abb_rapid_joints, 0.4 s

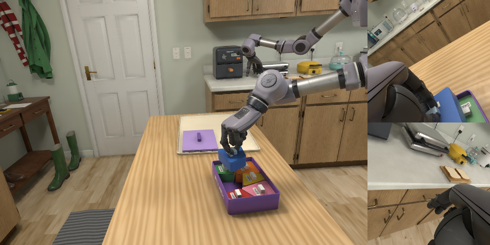R joints 40 16 62 154 104 -87, 585 -422 179, 5 -2 -100, -32 -95 0, 96, tips 15 -12 123, 26 105 124, 5 106 125, -16 106 122, -40 102 103. L joints -17 52 89 15 -48 63, 398 641 132, 4 4 -100, -71 -70 -6, 6, tips 15 -34 124, 21 -56 126, 5 -56 125, -12 -43 56, -28 -40 51. Torso joints 724. Base. Camera 209 1276 475, 46 -81 -36, -88 -47 -6
T_ROB_R: MoveAbsJ [39.8,15.8,62.4,154.2,104.4,-87.0], vmax, fine, tool0;
T_ROB_R: g_MoveTo 96.0;
T_ROB_R: Set_thumb [15.0,-12.1,123.1];
T_ROB_R: Set_index [25.9,105.4,124.4];
T_ROB_R: Set_middle [5.0,106.3,125.3];
T_ROB_R: Set_ring [-16.1,106.2,121.7];
T_ROB_R: Set_little [-39.7,102.0,103.2];
T_ROB_L: MoveAbsJ [-17.1,52.1,89.4,14.8,-47.8,63.2], vmax, fine, tool0;
T_ROB_L: g_MoveTo 6.2;
T_ROB_L: Set_thumb [14.9,-34.4,123.8];
T_ROB_L: Set_index [21.2,-55.6,125.7];
T_ROB_L: Set_middle [5.0,-55.7,125.1];
T_ROB_L: Set_ring [-11.8,-42.6,55.9];
T_ROB_L: Set_little [-27.8,-40.3,50.6];
Set_torso [724.0];
Set_base [0.0,0.0,0.0];

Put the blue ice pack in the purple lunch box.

T_ROB_L: MoveAbsJ [-17.7,55.1,80.4,25.7,-33.1,48.1], vmax, fine, tool0;
T_ROB_L: g_MoveTo 0.0;
T_ROB_L: Set_thumb [17.9,-58.1,113.9];
T_ROB_L: Set_index [20.2,-40.8,119.6];
T_ROB_L: Set_middle [5.0,-44.1,118.7];
T_ROB_L: Set_ring [-11.6,-42.7,55.9];
T_ROB_L: Set_little [-27.4,-39.5,51.1];
Set_base [0.0,-0.1,0.0];
